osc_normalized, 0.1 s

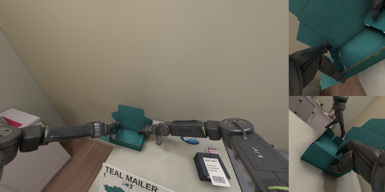R 539 -34 854, 15 27 -95, 45 84 31, 24, tips 12 14 105, 12 65 105, 5 36 62, -8 34 55, -18 33 49. L 566 158 856, 1 1 -100, -96 29 -1, 81, tips 5 3 104, 18 -110 89, 3 -112 91, -11 -111 88, -26 -105 71. Base. Camera 141 -8 1450, 83 -8 -55, -10 -100 0

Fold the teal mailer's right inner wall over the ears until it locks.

[0.000, 0.000, 0.000, 0.000, 0.000, 0.000, 0.39, 0.000, -0.010, 0.000, 0.000, 0.009, 0.000, 0.000, 0.000, 0.008, 0.000, 0.000, 0.000, 0.000, 0.000, 0.000, 0.000, 0.000, 0.000, 0.000, 0.000, 0.000, -1.00, 0.000, 0.000, 0.000, 0.000, 0.000, 0.000, 0.000, 0.000, 0.000, 0.000, 0.000, 0.000, 0.000, 0.000, 0.000, 0.000, 0.000, 0.000]
